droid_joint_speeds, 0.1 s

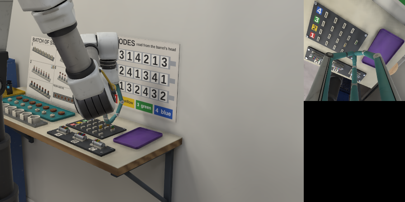R joints 23 5 -45 99 21 -110 144, 481 -8 58, 1 0 -100, -8 -100 -1, 0, tips 0 -7 199, 5 3 199, -5 3 199. Torso joints 525. Camera -488 -880 524, 79 55 -28, 58 -81 3

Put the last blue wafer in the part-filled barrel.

[-0.48, 0.30, 0.06, 0.71, -0.10, -0.16, 0.04, 1.00, 0.000, 0.000, 0.000, 0.000, 0.000, 0.000, 0.000, 0.000, 0.000, -0.001]
